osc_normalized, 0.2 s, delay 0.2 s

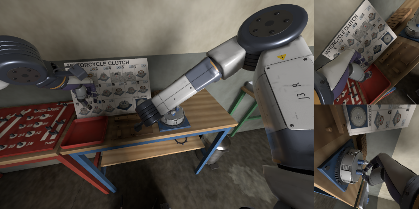R 507 -160 934, 13 -75 -64, 99 11 8, 1, tips 14 34 124, 17 56 125, 7 44 67, -10 41 60, -21 40 54. L 497 177 1033, 0 0 -100, -97 26 0, 11, tips 15 -28 124, 15 -66 126, 7 -43 74, -10 -40 66, -22 -39 59. Base. Camera 133 -15 1306, 74 -13 -65, -18 -98 0

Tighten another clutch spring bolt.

[0.003, 0.000, 0.004, 0.000, -0.003, -0.125, 1.00, 0.004, 0.013, -0.006, 0.003, -0.013, -0.007, 0.000, 0.000, 0.000, 0.000, 0.000, 0.000, 0.000, 0.000, 0.000, 0.000, 0.000, 0.000, 0.000, 0.000, 0.000, 0.76, 0.000, 0.000, 0.000, 0.000, 0.000, 0.000, 0.000, 0.000, 0.000, 0.000, 0.000, 0.000, 0.000, 0.000, 0.000, 0.000, 0.000, 0.000]
